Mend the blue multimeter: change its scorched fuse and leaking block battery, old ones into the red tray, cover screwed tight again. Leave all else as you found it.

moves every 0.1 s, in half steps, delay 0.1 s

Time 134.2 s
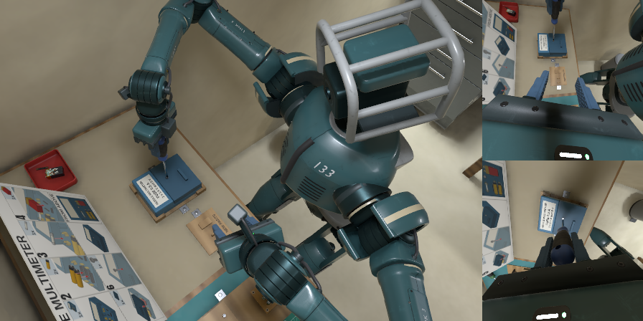C559 R468694370500600500519500598033e484642444 L511674314471571565591500541052e585655236

R502500498498380500500
R502500498498380500500e494514499
R502500498498382500500
R504500497498380502500
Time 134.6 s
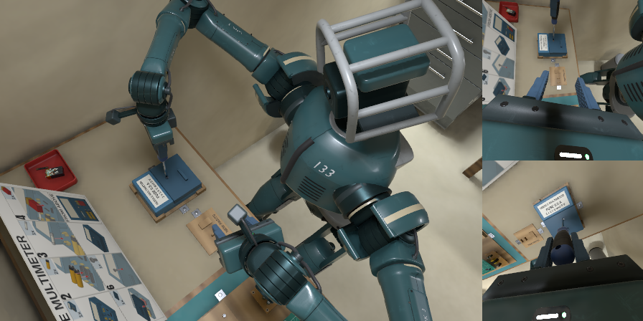C559 R469694369500600500430500572033e482646444 L511674314471571565591500541052e585656236

R504500499498380502500
R504500499500382502500e494512499
R504500499500382500500
R504500501500382500500
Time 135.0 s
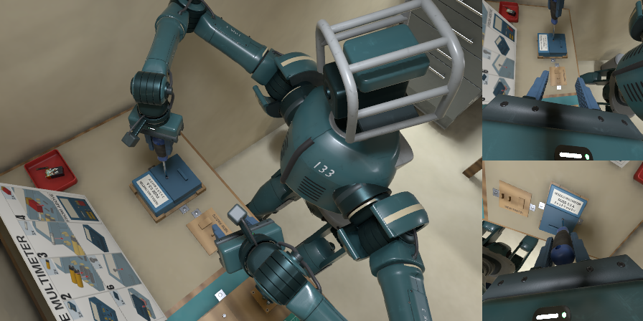C559 R469694369500600500400500494033e480649443 L511674314471571565591500541052e585655236

R505500503498380500500
R505500503498380500500e496514501
R503500504498382500500
R501498504498382500500
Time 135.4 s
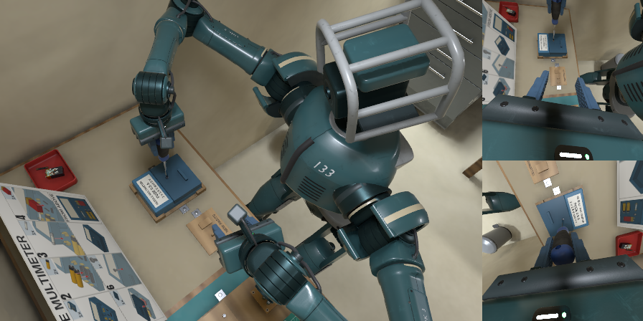C559 R470694370500600500439500421033e479653444 L511674314471571565591500541052e585656236

R501500504498382502500e496514499
R501500504500382502500
R501500504500380500500e498508502
R498500502500380500500
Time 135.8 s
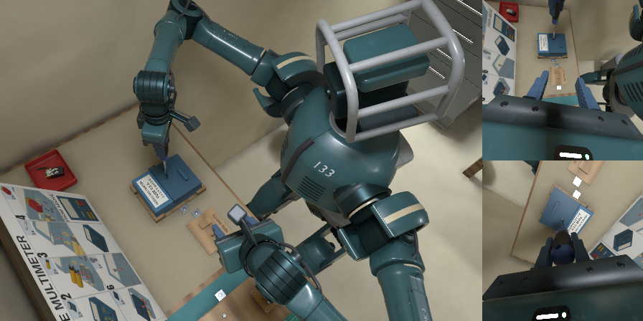C559 R470694370500600500520500402033e478656444 L511674314471571565591500541052e585656236

R497500505498388500500
R498508502498430500500
R498514500500472500500
R500512500
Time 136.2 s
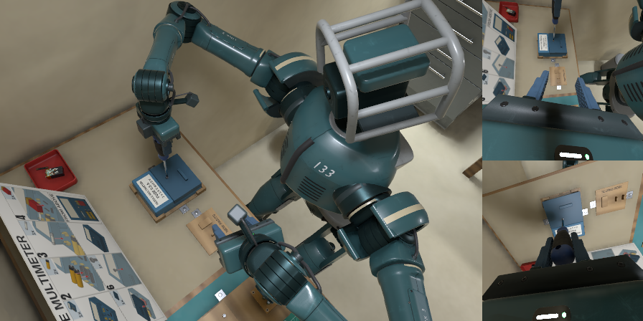C559 R470695371501600499566499425033e478658444 L511674314471571565591500541052e585656236

hold
hold
hold
R502508500502548500500
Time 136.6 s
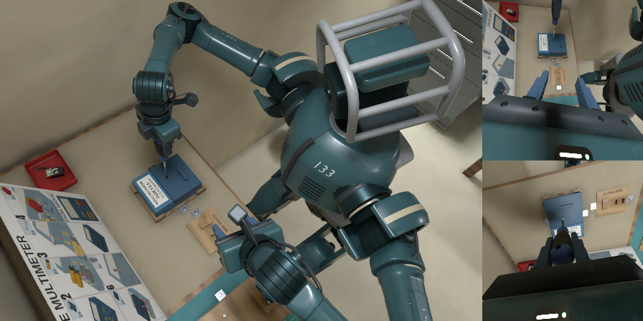C559 R470695371500600499567499426033e478658444 L511674314471571565591500541052e585656236

R502508498502596500500e504486501
R501508496502620500500
R501508496502620498500
R499508496502620498500
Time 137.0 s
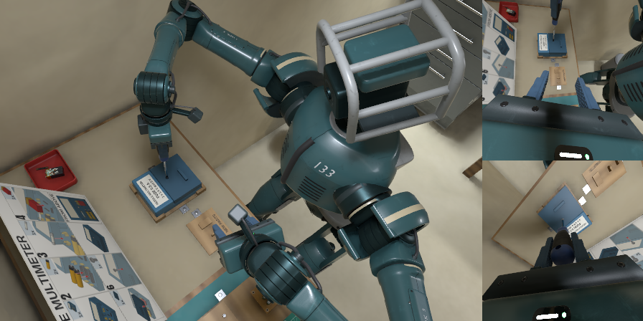C559 R470695370500600500499500400033e479656444 L511674314471571565591500541052e585656236

R499508496502620498500e504484499
R499508496502622498500
R499508496502622500500
R497508496502620498500
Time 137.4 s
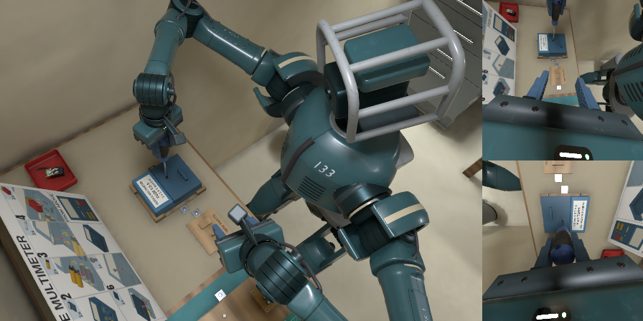C559 R470695369499600500418500443033e479652444 L511674314471571565591500541052e585656236

R495508497500622498500e504488499
R496508499500622498500e506484501
R496508499500622500500e506484501
R496508499500622500500e506486501
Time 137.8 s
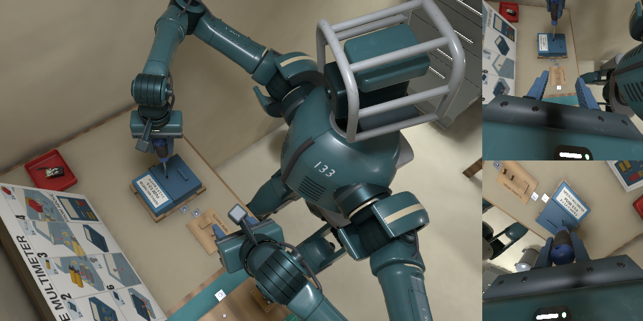C559 R469695369500600500403500525033e480649444 L511674314471571565591500541052e585655236

R496508499500622500500e506486501
R496508501500622500500e507486503
R496508501500620500500e507486503
R496508503500620498500e509486503
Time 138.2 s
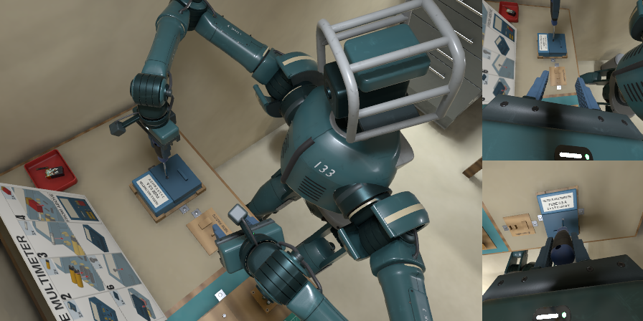C559 R469695369500600500455500590033e482646444 L511674315471571565591500541052e585655236

R498508502500622498500e509486503
R498508502500622500500e509486503
R500508502502622500500e509484503
R500508502500622500500e511482502
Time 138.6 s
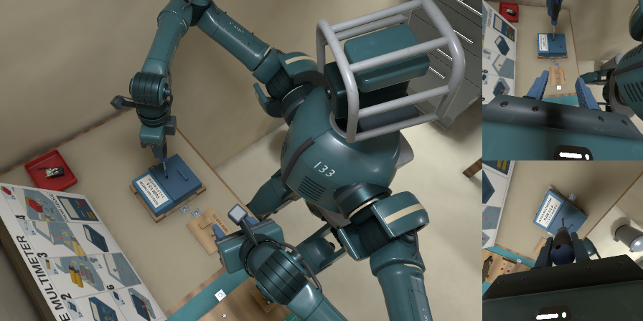C559 R468695370500600501539499592033e484642444 L511674314471571565591500541052e585656236

R501508504500614498500
R500500502500576498500
R500494500500524500500
R500492498500458500500
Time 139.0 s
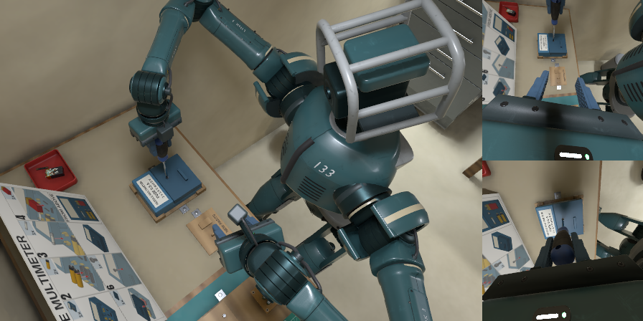C559 R468695371500600500573500569033e485640444 L511674314471571565591500541052e585656236

R499494496498410500500
R497498496498388500500
R497500496498382502500e492514499
R499500496498380502500
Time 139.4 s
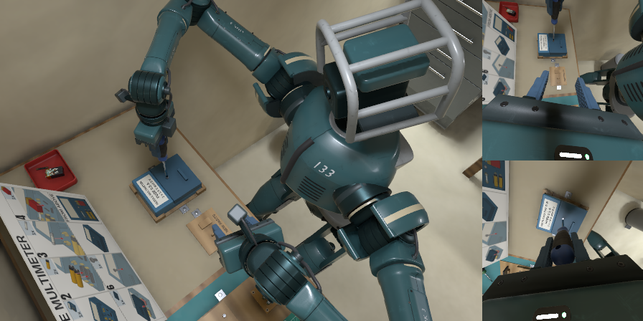C559 R468694370500600500509500600033e483643444 L511674314471571565591500541052e585655236

R501500496498380500500
R504500497498382500500
R502500498498380500500e494514499
R504500499498380502500
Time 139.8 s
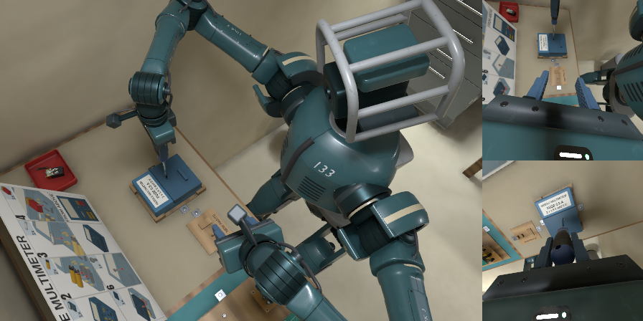C559 R469694369500600500423500564033e481647444 L511674314471571565591500541052e585655236

R504498499498380502500
R504500499498382502500
R504500499500382500500e496510499
R504500501500380500500
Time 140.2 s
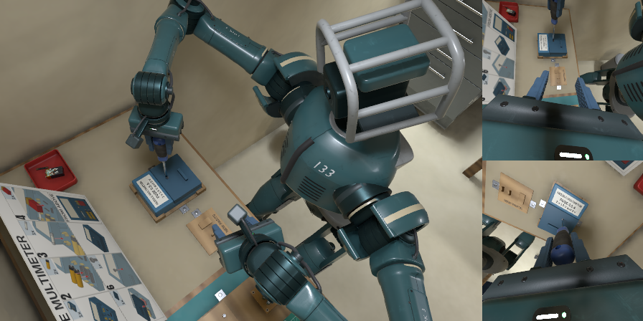C559 R470694369500600500401500484033e480650444 L511674314471571565591500541052e585656236

R504498501498382500500
R503500504498380500500
R503500504500382502500e496512501
R501500504500380502500
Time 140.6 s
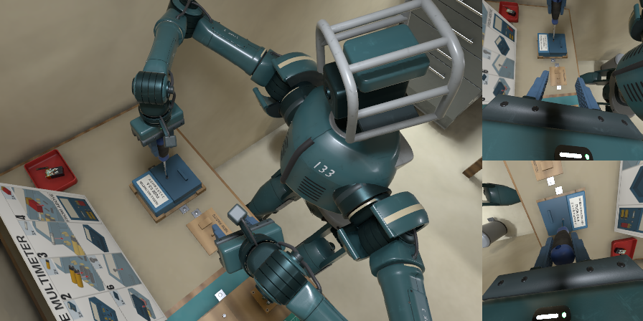C559 R470694370500600500447500415033e479654444 L511674314471571565591500541052e585656236

R501500504498382500500
R501500504498380500500e496516503
R499500504498380500500
R499500504500382502500e498508500
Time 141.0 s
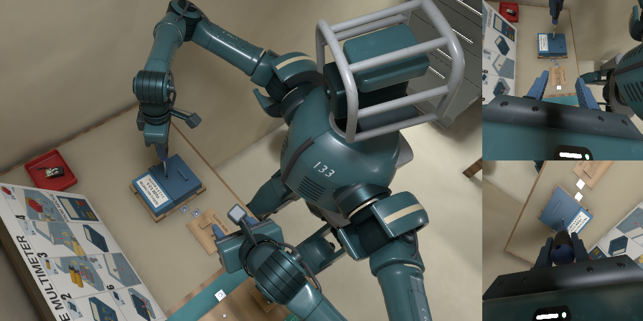C559 R470694370500600500531499405033e478657444 L511674314471571565591500541052e585655236

R499502504500390502500
R498508502500430500500
R500514500500470500500
R500512500
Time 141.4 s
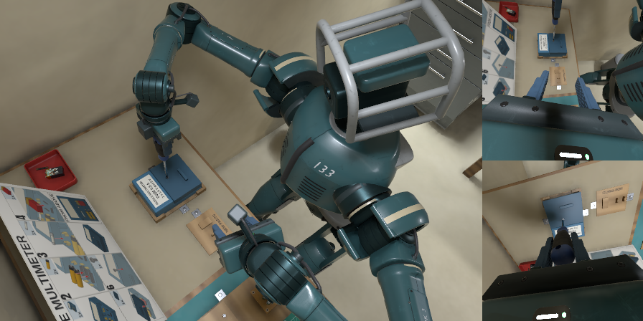C559 R470695371500600500567500426033e478659444 L511674314471571565591500541052e585656236

hold
hold
R500508500502548498500
R502508498502596498500
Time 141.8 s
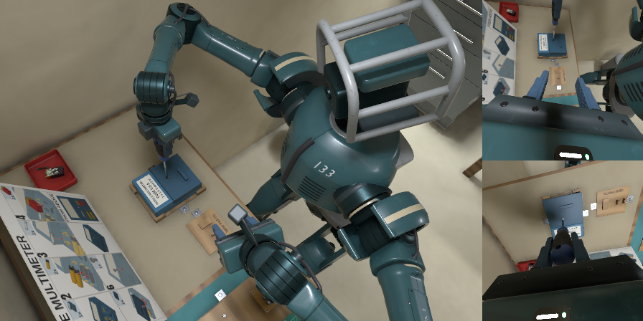C559 R470695371500600500559500419033e478659444 L511674314471571565591500541052e585656236

R501508496502620498500e504484501
R501508496502622500500
R501508496502620498500
R499508496502622498500
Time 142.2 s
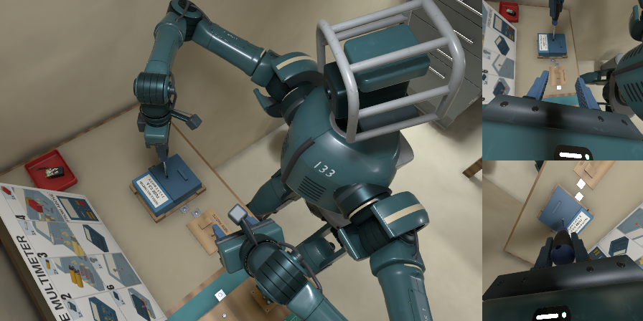C559 R470695370500600500468500405033e478656444 L511674314471571565591500541052e585656236

R499508496502620498500e504486499
R497508496502622498500e504484499
R497508496500622498500e504486499
R497508496500622500500e504488499
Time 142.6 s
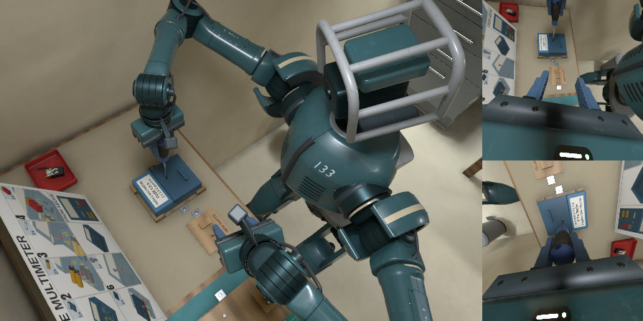C559 R470695369500600500412500452033e479652444 L511674314471571565591500541052e585655236

R497508496500622500500e504488499
R496508499500620498500e506486501
R494508499500620498500
R496508499500622498500
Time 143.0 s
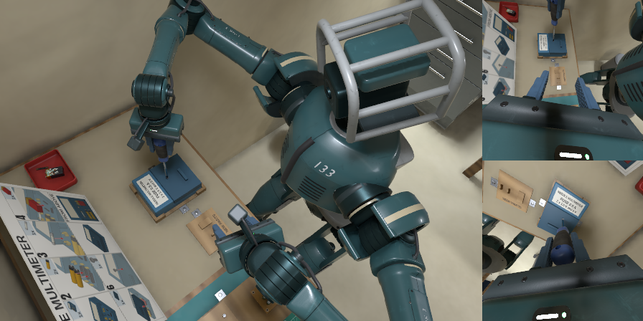C559 R469695369500600500407500536033e480649444 L511674314471571565591500541052e585656236

R496508501500622500500
R496508501500622500500e507486503
R496508503500622500500e509482503
R498508502500622500500e509484503
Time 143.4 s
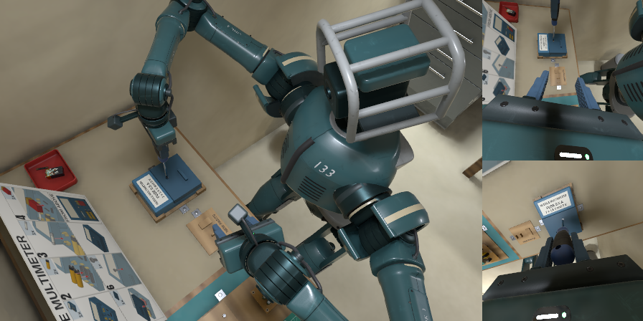C559 R468695370500600500476500597033e482646444 L511674315471571565591500541052e585655236

R498508502500622500500e509486503
R498508502502622498500e509484503
R500508502502620498500e509484503
R502508502500614500500e509484503
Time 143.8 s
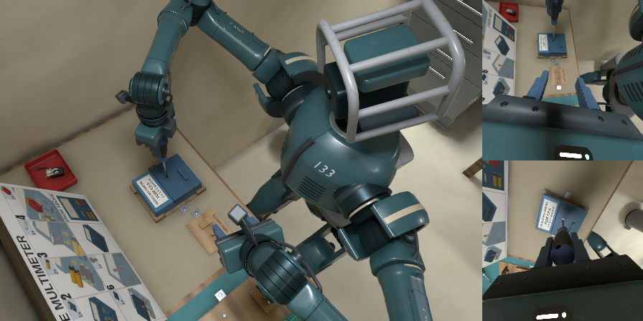C559 R468696370500600501557500582033e484643444 L511674314471571565591500541052e585656236

R502500502500574500500
R500494500500522500500
R498492498500460500500
R497494496498412500500
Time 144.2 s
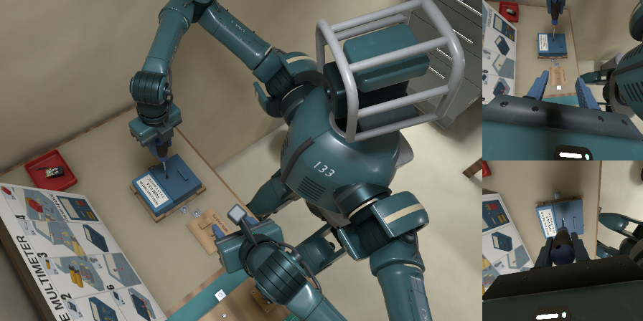C559 R468695370500600500557500582033e484641444 L511674314471571565591500541052e585655236

R499498496498386500500
R499500496498382500500e491516497
R499500496498382502500
R502498498498382502500
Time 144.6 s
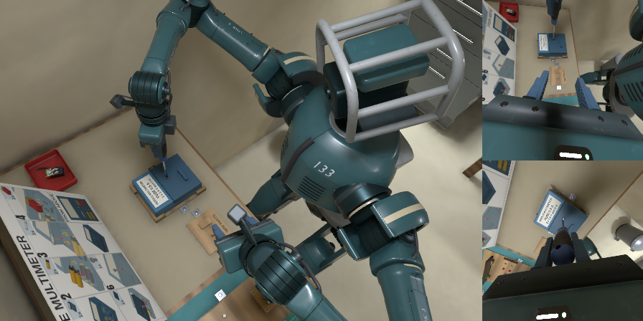C559 R468694369500600500477500597033e482645444 L511674314471571565591500541052e585655236

R502500498498380500500
R502500498498380500500e493514497
R504500497500382502500
R506498497498382502500
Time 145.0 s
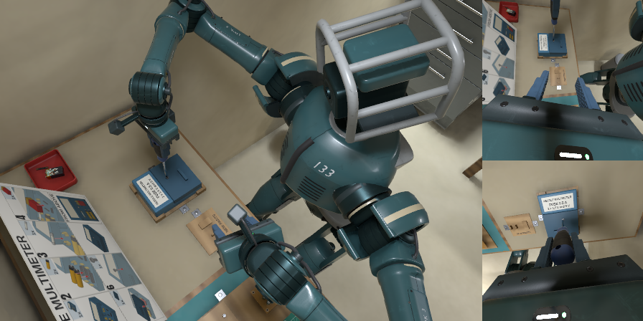C559 R469694369499600500411499546033e481649444 L511674314471571565591500541052e585656236

R504500499498380500500e494516499
R502500502498382500500
R504500501500380500500
R504500501500382502500e496512501
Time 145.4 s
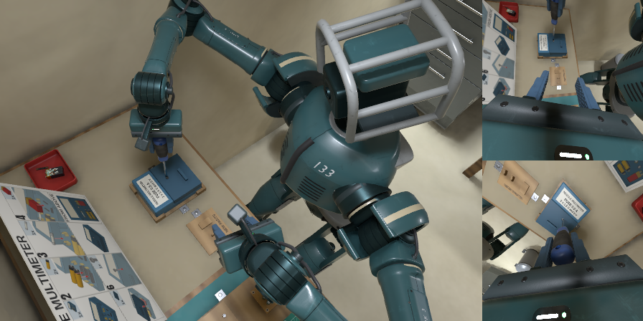C559 R470694369500600500407500463033e479652443 L511674314471571565591500541052e585656236

R502500502498382502500
R503500504498382500500
R503500506500380500500e496514501
R501500504500380500500
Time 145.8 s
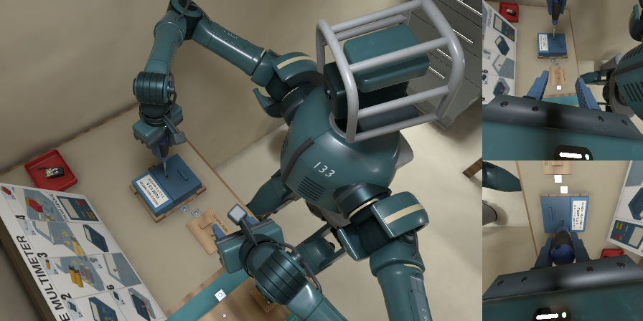C559 R470695370500600500457500410033e478655444 L511674314471571565591500541052e585656236

R499498504498380500500
R499500504500382500500e496514503
R499500504498382502500
R498502502498388502500
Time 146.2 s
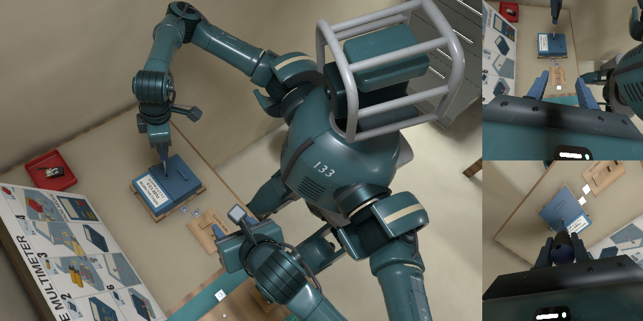C559 R470694370500600500540500409033e478658444 L511674314471571565591500541052e585655236

R498508502500428500500e501504504
R500514500e500502502
R500510500
hold
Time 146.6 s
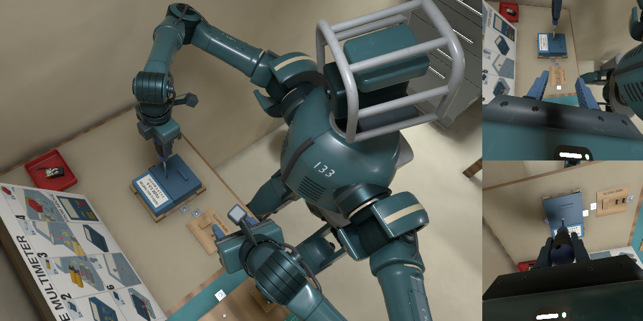C559 R470696371500600500567500426033e478659444 L511674314471571565591500541052e585655236

hold
R500508500502548500500
R502508498502596500500
R502508498502618500500
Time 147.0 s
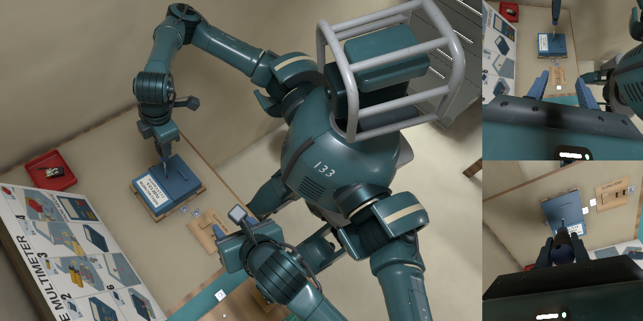C559 R470696370500600500530500405033e478659444 L511674314471571565591500541052e585656236

R501508496502620500500e504484501
R499508496502620498500
R499508496502622498500
R499508496502622498500
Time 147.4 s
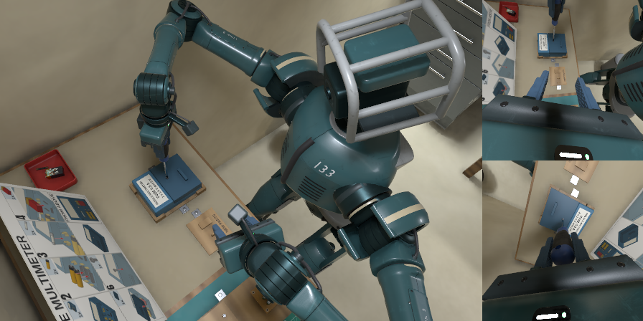C559 R470696370500600500458500409033e478656444 L511674314471571565591500541052e585656236

R499508496502622500500e504486499
R497508496502622500500e504484501
R495508497500622498500e504486501
R496508499500624498500e504488501
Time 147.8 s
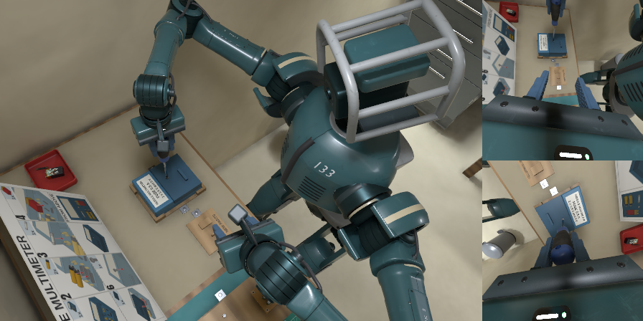C559 R470696369500600500402500482033e479652443 L511674315471571565591500541052e585655236

R496508499500618498500e504490499
R498508498500592500500e504492501
R500500500500470500500e498504500
hold
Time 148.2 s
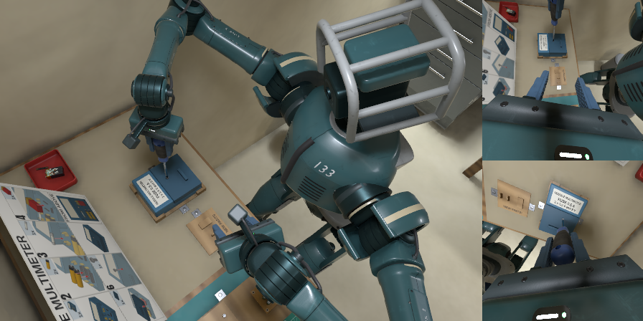C559 R469696369500600500401500514033e480651443 L511674314471571565591500541052e585656236

hold
hold
hold
R500500500500508500500
R500500500500516500500
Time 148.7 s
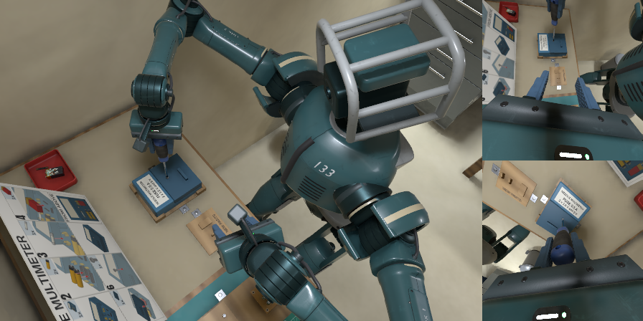C559 R469696369500600500400500500033e479652443 L511674314471571565591500541052e585655236

R500498500500514500500
R500496500
R500490500
R500486498
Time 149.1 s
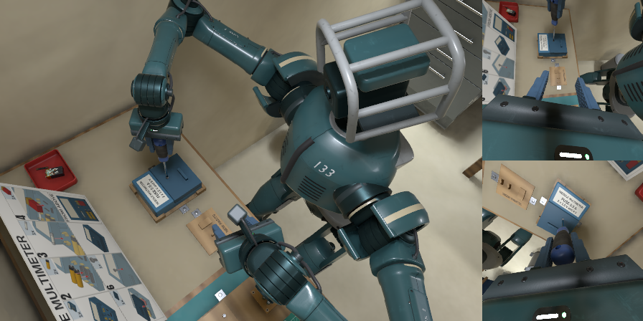C559 R469695369500600500400500508033e479651443 L511674314471571565591500541052e585655236

hold
R500496500
hold
hold
R500482500
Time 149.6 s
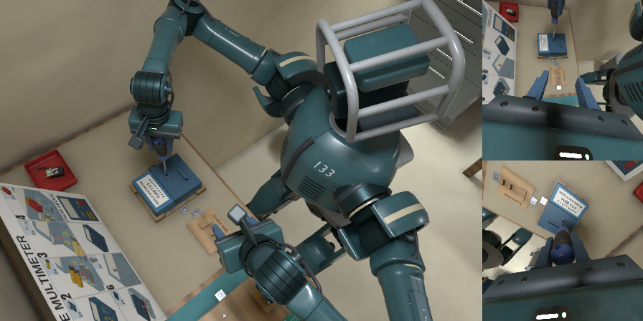C559 R469693369500600500400500508033e480651443 L511674314471571565591500541052e585655236

R503464495498498500500
R518458475488492502500
R537464452478484501500
R556474430465478499500e501494496
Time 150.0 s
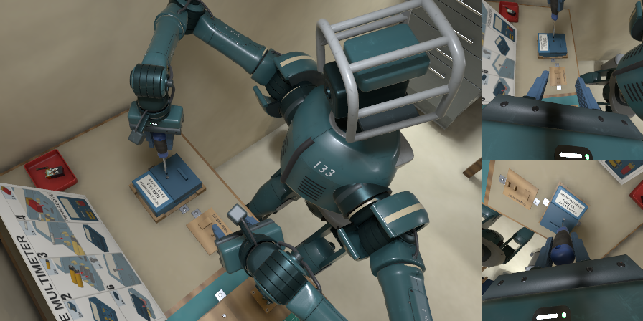C559 R473686364499600492400500502033e480648442 L511674314471571565591500541052e585655236

R568482416457472499500
R575484409455470495500
R578484407454470493500
R578482407454470489500
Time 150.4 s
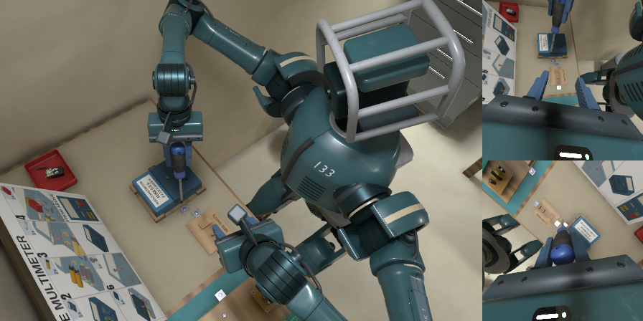C559 R488683346507593463402500482033e478650439 L511674314471571565591500541052e585655236

R579482411456470489500 L498502502
R567484425462474488500 L497510509
R553488441470478489500e488518478 L493520517
R536492460478486491500e493512483 L486532528
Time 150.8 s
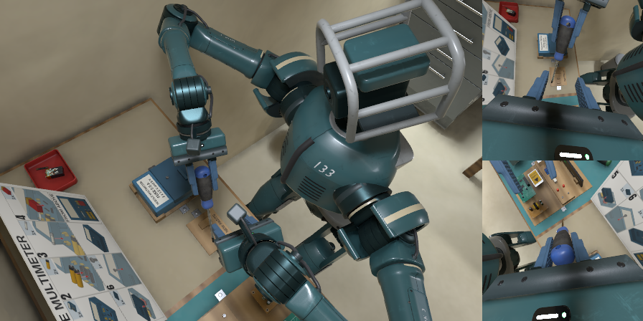C559 R501680331521580444406500465033e475655434 L511675316471571565591500541052e584655236

R523494476487492496500 L484540537
R510496488493496497500 L484540537
L487534530
L491522520
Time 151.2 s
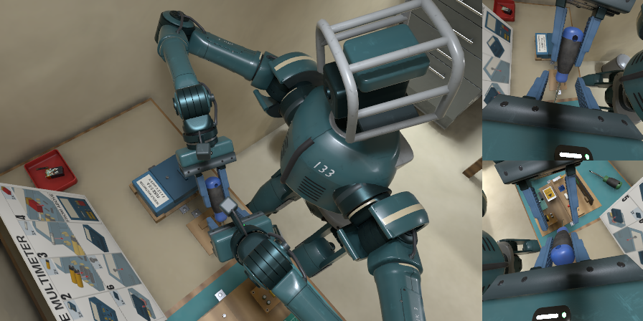C559 R505679327527575439409500459033e474656432 L508683323471571565591500541052e578656237

L494512513500498500460
L497506507500498500460
L500502502500500500460
L500500500500500500463
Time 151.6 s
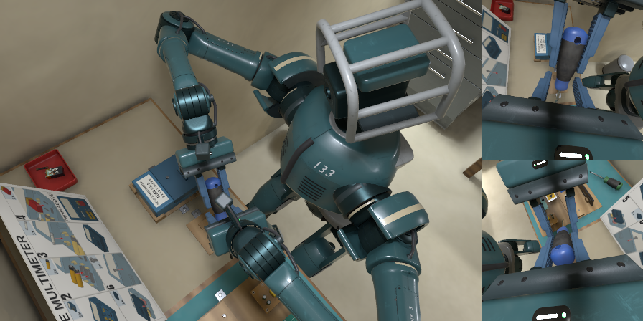C559 R505679327527575439409500459033e474656432 L507685325471571565591500541028e576656237

hold
hold
hold
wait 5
R500500500500500500517
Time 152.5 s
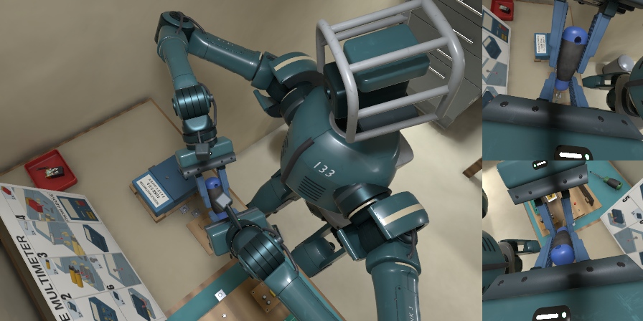C559 R505679327527575439409500459033e474656432 L507685325471571564591500541027e576656237

hold
hold
L498498500
R494484515
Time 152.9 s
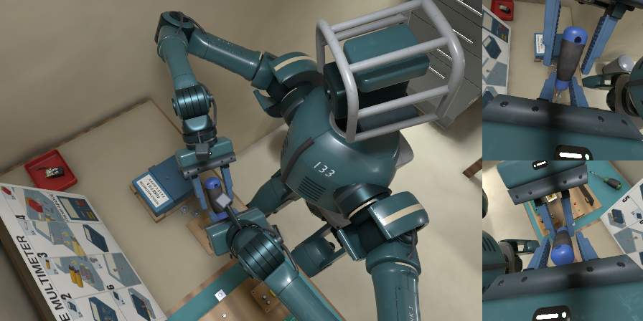C559 R505679327527575439409500459050e474656432 L506685325471571564591500541026e576655237

R482454539
R476436552 L500502498500496500500
R477440548 L499508494498490498500
R483454535 L496524485491474493500
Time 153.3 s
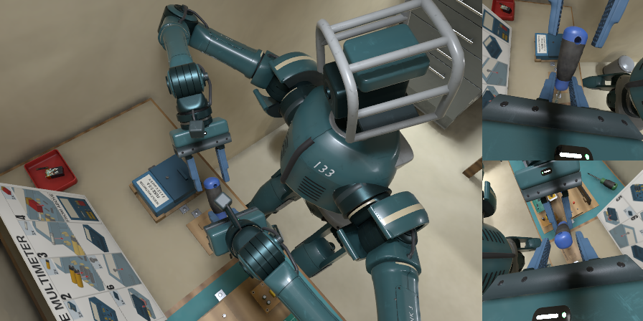C559 R501668336527574439409500459050e477655439 L506686325469571563590500544026e577655237

R491472522 L491546471480450487500
R496484513 L490562461475430480500e497444519
L489570455474418476500e478436530
L492574451477414469500e457442537
